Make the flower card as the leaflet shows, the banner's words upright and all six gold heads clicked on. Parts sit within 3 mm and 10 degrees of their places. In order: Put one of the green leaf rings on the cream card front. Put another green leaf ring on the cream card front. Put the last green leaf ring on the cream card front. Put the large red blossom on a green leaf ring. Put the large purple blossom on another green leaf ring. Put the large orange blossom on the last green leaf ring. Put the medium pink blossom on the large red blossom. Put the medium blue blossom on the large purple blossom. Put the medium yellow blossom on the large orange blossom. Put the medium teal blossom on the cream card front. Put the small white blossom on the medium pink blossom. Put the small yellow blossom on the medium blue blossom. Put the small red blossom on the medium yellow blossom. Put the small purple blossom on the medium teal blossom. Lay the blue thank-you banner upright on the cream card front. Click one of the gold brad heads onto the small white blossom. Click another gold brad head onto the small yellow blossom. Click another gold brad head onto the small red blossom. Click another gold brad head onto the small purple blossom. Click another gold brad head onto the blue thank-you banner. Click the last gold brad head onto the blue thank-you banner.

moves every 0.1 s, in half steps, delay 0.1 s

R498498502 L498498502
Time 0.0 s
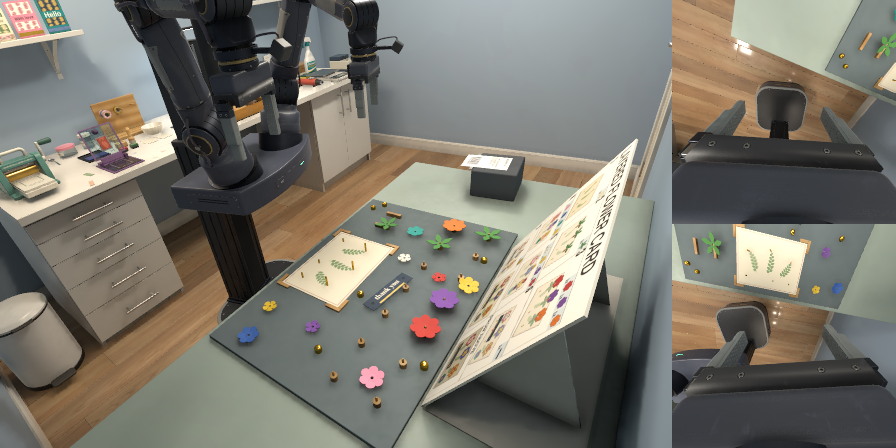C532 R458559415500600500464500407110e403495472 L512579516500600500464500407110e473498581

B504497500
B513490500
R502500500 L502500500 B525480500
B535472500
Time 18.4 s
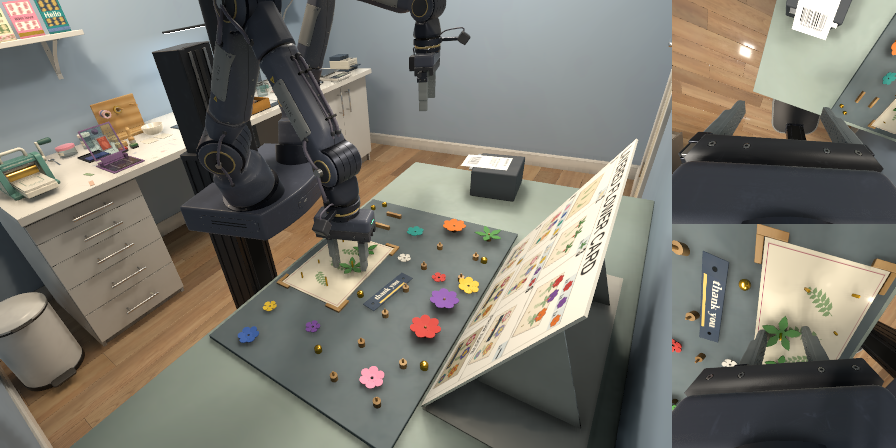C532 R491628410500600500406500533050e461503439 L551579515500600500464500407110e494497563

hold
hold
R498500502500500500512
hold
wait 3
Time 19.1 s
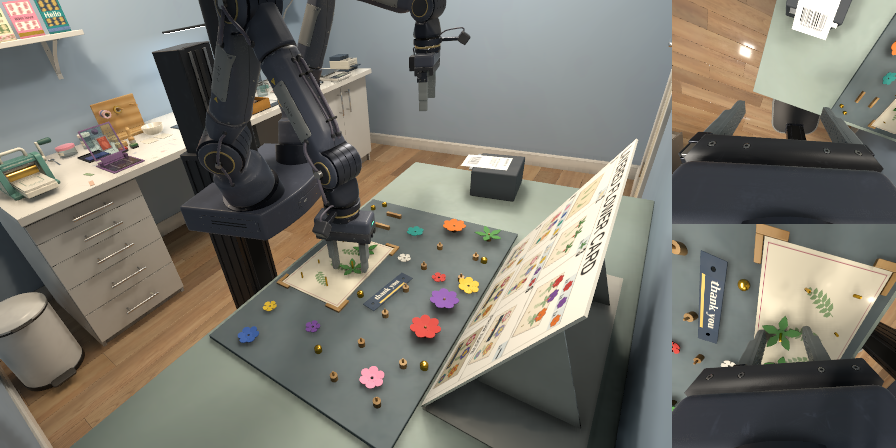C532 R491629410500600500406500533060e461504439 L551579515500600500464500407110e494497563

R500498500
R500492500
R500472500
R506454503500496500500
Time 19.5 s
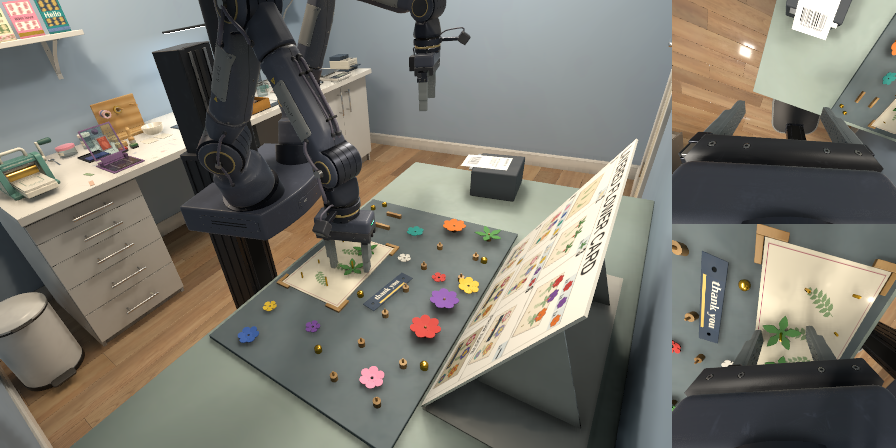C532 R491628410500600500406500533062e461504439 L551579515500600500464500407110e494497563

R528456506500482500500
R551468511500468500500
R571476514500462500500
R579482517500462500500
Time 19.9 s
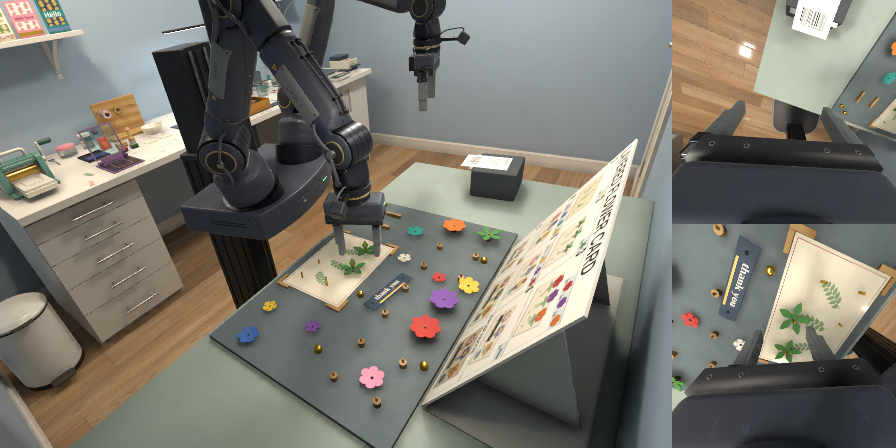C532 R499620411500600500402500518062e458501441 L551579515500600500464500407110e494497563

R585486518500462500500
R585490518500462500500
R583492517500462498500
R585494518500460498500
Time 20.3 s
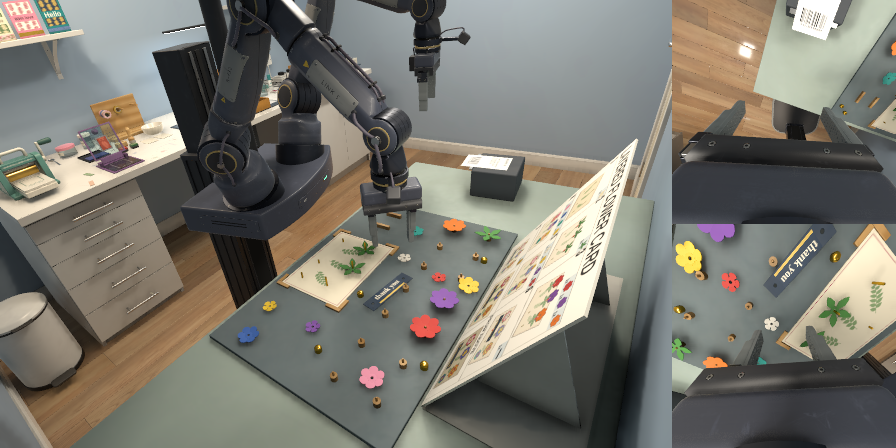C532 R516618414499600500400499491062e466505443 L551579515500600500464500407110e494497563

R587496518500460498500
R587498518500462500500
R585500516500462500500
R587502518500462498500
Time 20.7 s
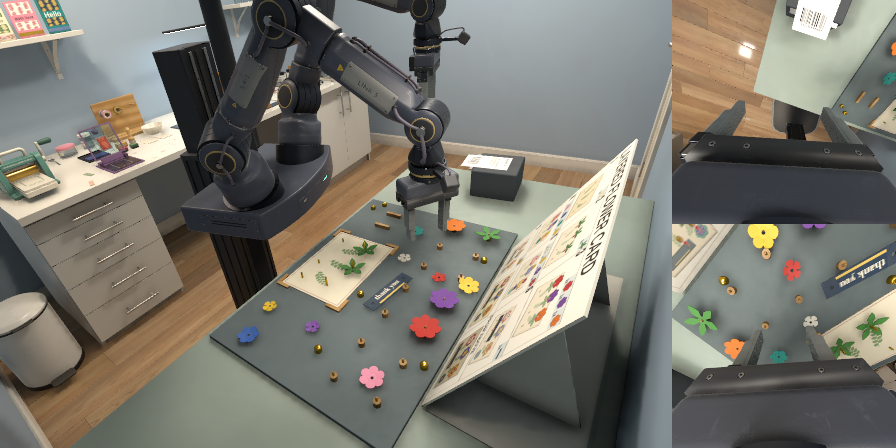C532 R534617417499600500407499464062e475511443 L551579515500600500464500407110e494497563

R585504518500462498500
R585508518500462498500
R585512516500462498500
R579514515500460500500
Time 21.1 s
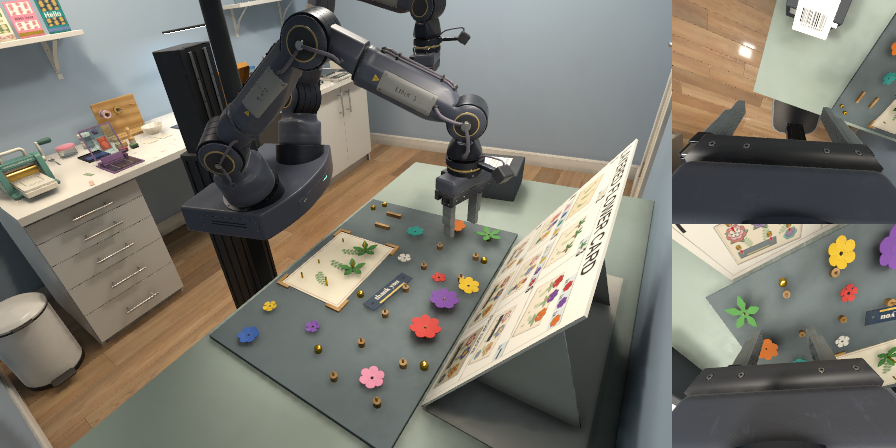C532 R553618421500600500420500439062e485522442 L551579515500600500464500407110e494497563

R563516514498460500500
R543514510498468498500
R526512506500482498500
R514508503
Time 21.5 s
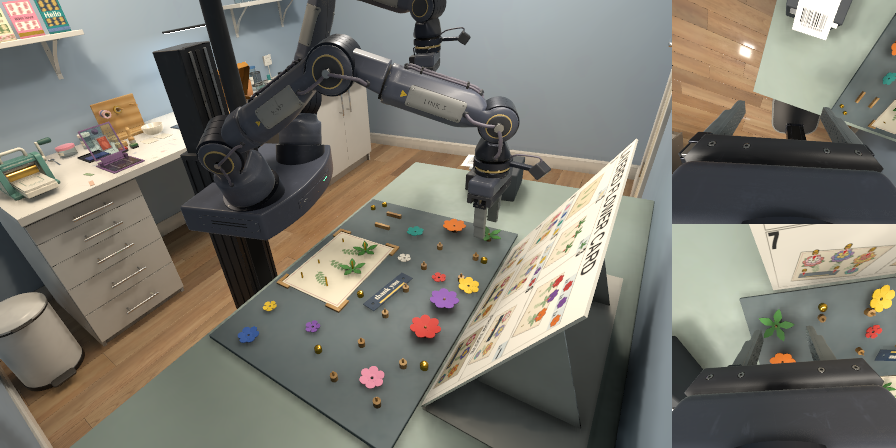C532 R565622423500600500438500421062e494534442 L551579515500600500464500407110e494497563

R506506501
hold
hold
hold
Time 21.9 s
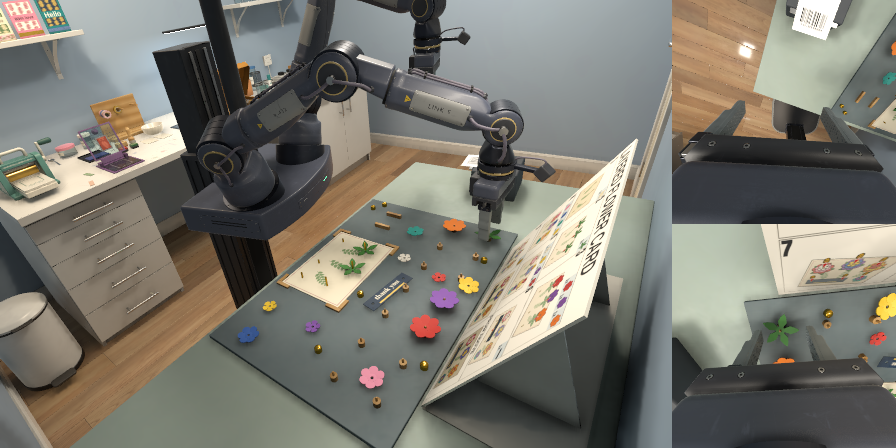C532 R567623423500600500439500421062e496537442 L551579515500600500464500407110e494497563

hold
R498504504500498500500
R497512506
R497516506500498500500
R498514502
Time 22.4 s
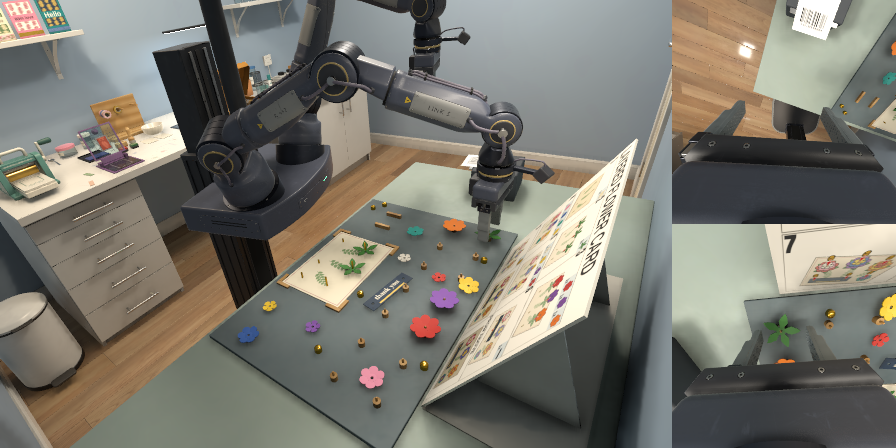C532 R566625424500600500440500420062e496537442 L551579515500600500464500407110e494497563

R498510500
R498508500
hold
hold
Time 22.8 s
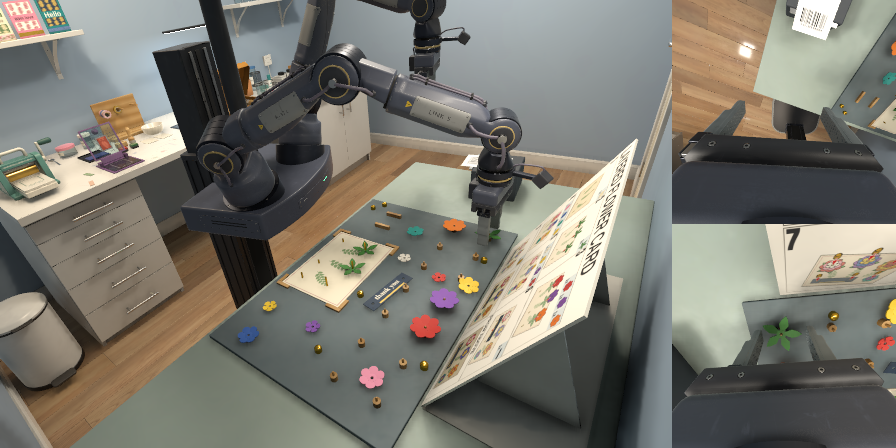C532 R567627424500600500440500420062e496538442 L551579515500600500464500407110e494497563

hold
R498498502500500500486
hold
hold
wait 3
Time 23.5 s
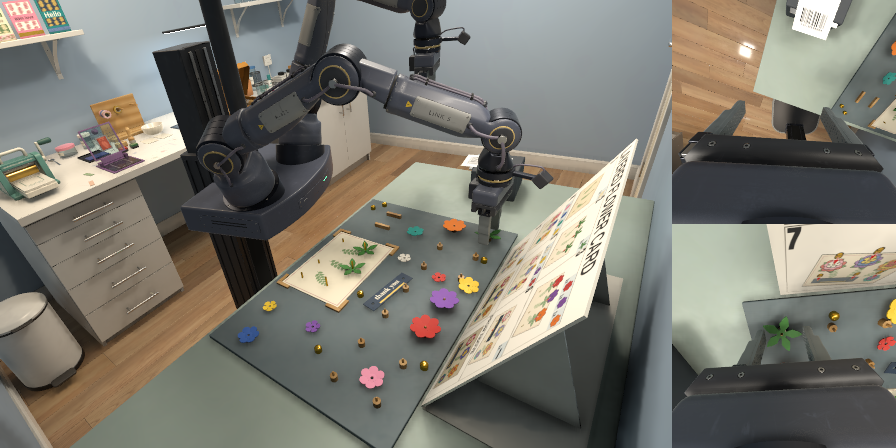C532 R567627424500600500440500420050e496538442 L551579515500600500464500407110e494497563

R498492500
R498482500
R482470496
R455466488
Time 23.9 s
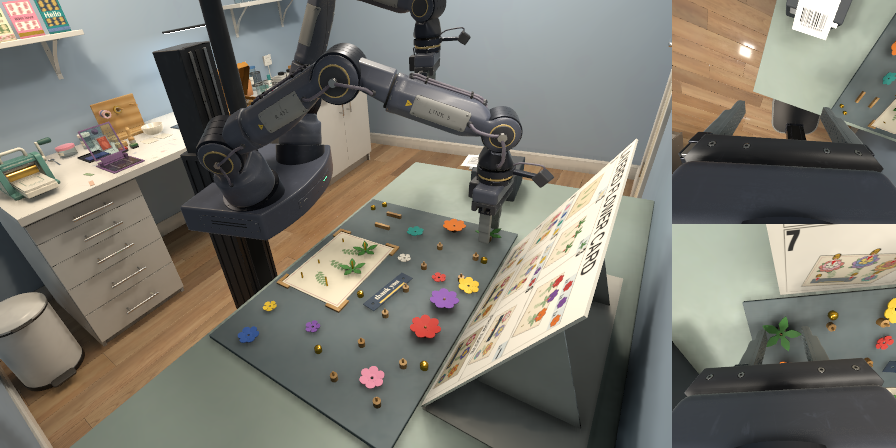C532 R567626424500600500440500420050e496538442 L551579515500600500464500407110e494497563

R428466478
R410472474
R398476471
R398482471500500500500
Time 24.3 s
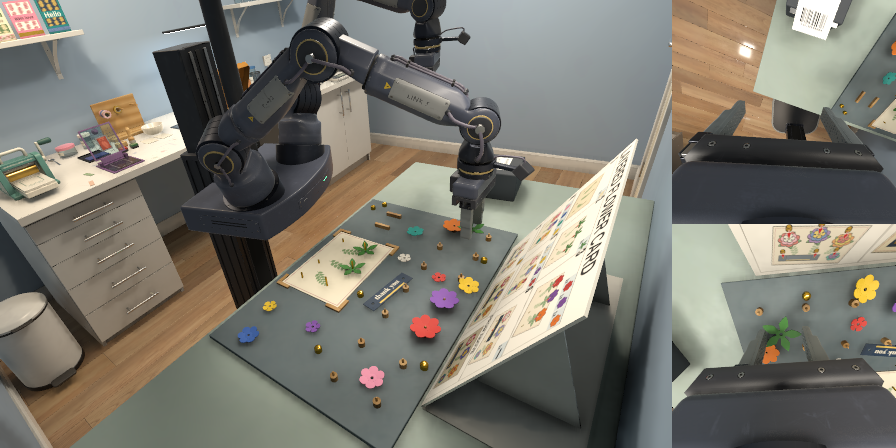C532 R554620420500600500440500420050e487524440 L551579515500600500464500407110e494497563

R396488469
R394490469
R394492469
R394494469
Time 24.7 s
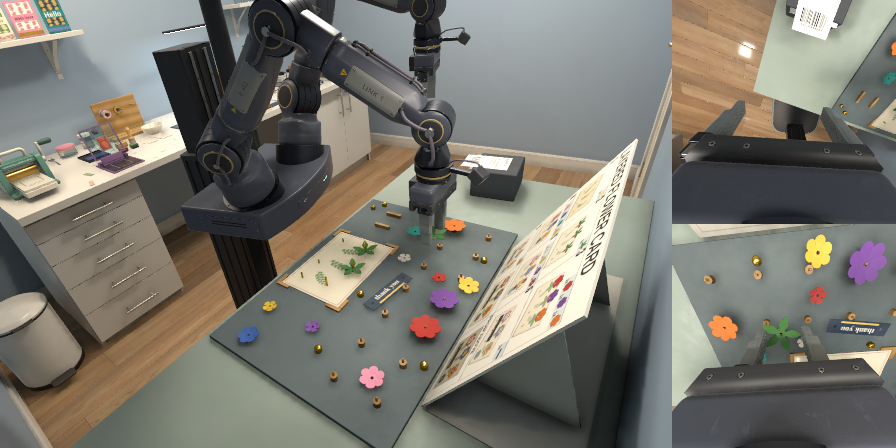C532 R532617414500600500440500420050e472512436 L551579515500600500464500407110e494497563

R394498469
R396498469
R394500469
R394504471
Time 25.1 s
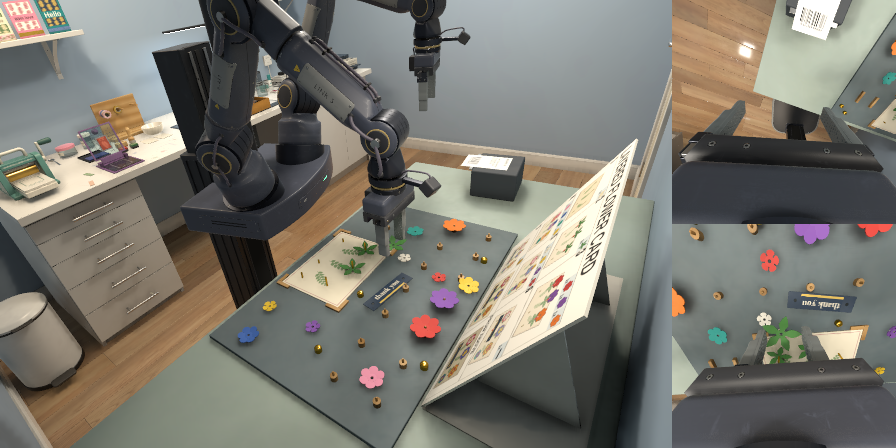C532 R511616407500600500440500420050e458505433 L551579515500600500464500407110e494497563

R394508471
R396510471
R408512474
R432514480
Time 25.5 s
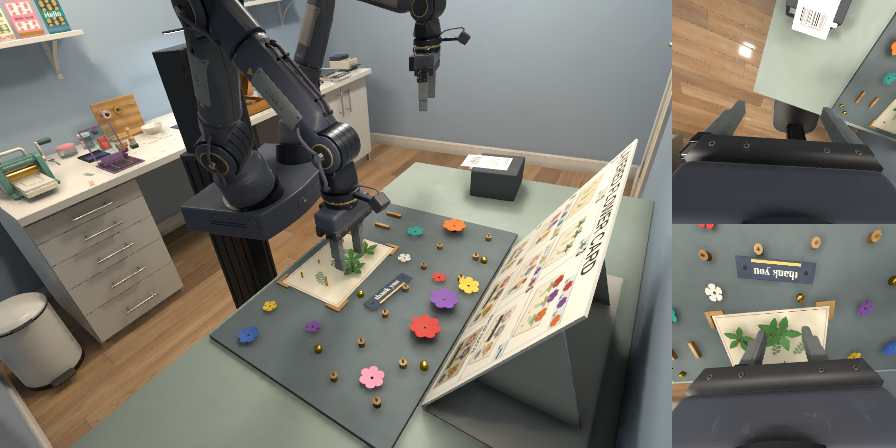C532 R489618401500600500440500420050e445501430 L551579515500600500464500407110e494497563

R457512488
R472510494
R486506499
R494502499
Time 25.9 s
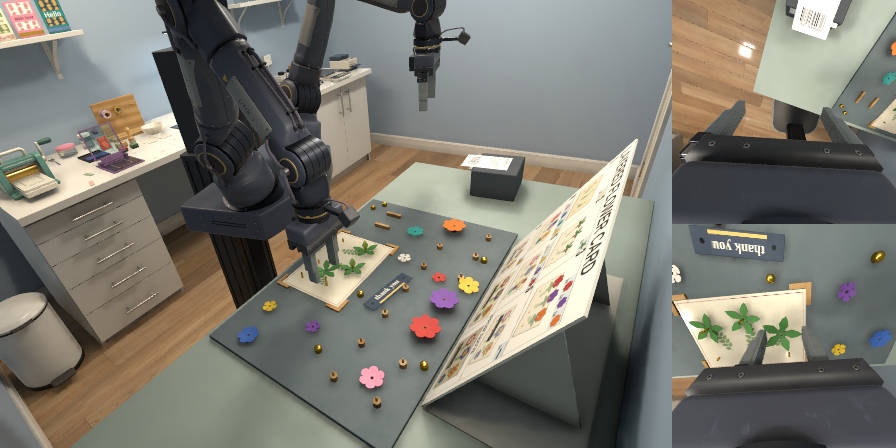C532 R479621398500600500440500420050e441500429 L551579515500600500464500407110e494497563

hold
hold
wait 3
R500500502
R500504502
